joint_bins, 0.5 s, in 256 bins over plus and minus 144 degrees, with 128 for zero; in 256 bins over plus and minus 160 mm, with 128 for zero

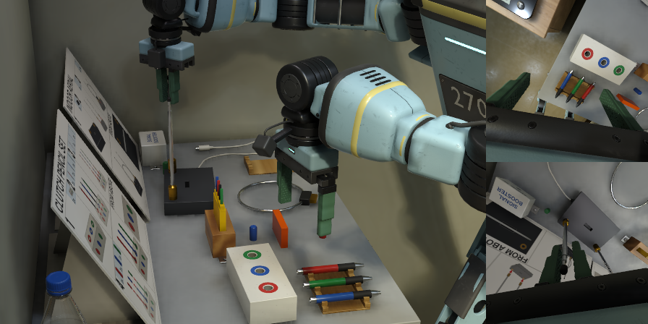R joints 86 70 -55 79 79 -101 153, 478 -563 213, -1 0 -100, -53 85 1, 17. L joints 104 14 -81 90 -96 98 -105, 485 19 211, 0 0 -100, 0 -100 0, 110. Torso joints 455. Base. Camera 1068 978 795, -41 -82 -41, -90 45 0

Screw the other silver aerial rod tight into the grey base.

130 128 126 128 129 129 74 40 128 128 128 128 128 128 128 255 128 128 128 128
